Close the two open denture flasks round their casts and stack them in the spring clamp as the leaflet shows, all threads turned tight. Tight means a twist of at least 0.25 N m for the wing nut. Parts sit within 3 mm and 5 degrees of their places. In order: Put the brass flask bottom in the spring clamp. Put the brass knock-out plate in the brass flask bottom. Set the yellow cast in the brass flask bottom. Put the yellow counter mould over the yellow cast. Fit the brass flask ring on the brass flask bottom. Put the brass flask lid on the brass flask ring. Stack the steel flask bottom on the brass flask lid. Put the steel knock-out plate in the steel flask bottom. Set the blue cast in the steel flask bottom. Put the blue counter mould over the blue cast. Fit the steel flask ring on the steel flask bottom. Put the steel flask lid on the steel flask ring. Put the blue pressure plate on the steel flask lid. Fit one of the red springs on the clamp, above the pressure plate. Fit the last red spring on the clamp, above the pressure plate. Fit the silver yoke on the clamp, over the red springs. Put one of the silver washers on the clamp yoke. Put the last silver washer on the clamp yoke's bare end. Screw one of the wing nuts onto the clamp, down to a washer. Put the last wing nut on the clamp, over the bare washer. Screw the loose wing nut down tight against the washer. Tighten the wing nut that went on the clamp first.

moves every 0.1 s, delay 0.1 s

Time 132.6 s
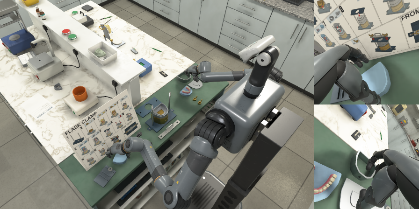C551 R565808561513598513438498578030t517514608i527578609m506544575r487540567e656740501 L446810409499600500596501472081t516503624i528405625m506405625r483405621e520745327

R539512528502502499500
R537511527501502499500
R530509522501501499500
R522507516501501499500
R512504508
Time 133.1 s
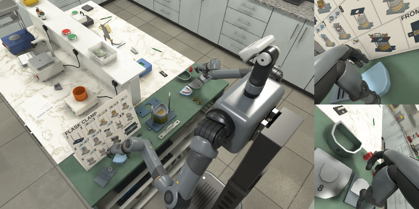C551 R583814574515598515440497580030t517514608i527578609m506544575r487540567e662736501 L446810409499600500596501472081t516503624i528405625m506405625r483405621e520745327

hold
R499499500
R499499500
hold
hold
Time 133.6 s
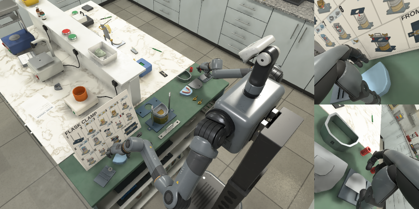C551 R585814576515598515441497580030t517514608i527578609m506544575r487540567e662736501 L446810409499600500596501472081t516503624i528405625m506405625r483405621e520745327

R499508499500499500500
R498514498501499500500
R498514499501499500500
R500511500
R501509501
